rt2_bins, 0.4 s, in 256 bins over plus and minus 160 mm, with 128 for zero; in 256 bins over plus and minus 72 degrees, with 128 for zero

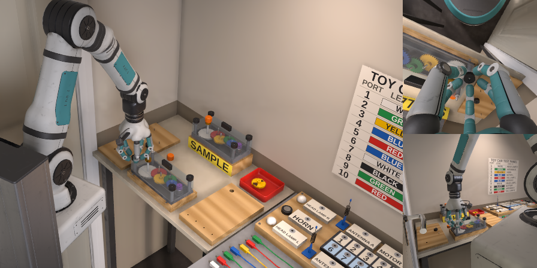R 465 0 896, 0 0 -100, 75 67 0, 32, tips 0 -24 146, 22 -7 146, 14 20 146, -14 19 146, -23 -7 147. Base. Camera -640 -737 1928, 75 34 -58, 45 -89 7

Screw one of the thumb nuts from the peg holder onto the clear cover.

0 128 128 127 128 128 209 204 128 128 128 128 128 128 128 128 128 128 128 128 128 128 128 128 128 128
